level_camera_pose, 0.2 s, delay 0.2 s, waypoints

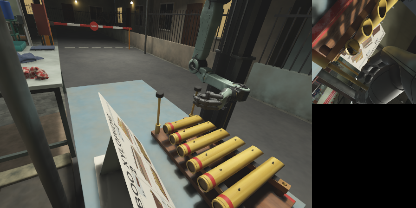R 221 298 634, -98 -2 19, -19 -2 -98, 29, tips 19 32 149, 30 80 150, 8 80 150, -14 49 79. Base. Camera 463, 4 48 88, 100 -9 0
R555574409402498519481498402029t500500500i500500500m500500500r500500500 B500500500

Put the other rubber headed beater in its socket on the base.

R564573407402498519481498402040t501494500i500506500m500505500
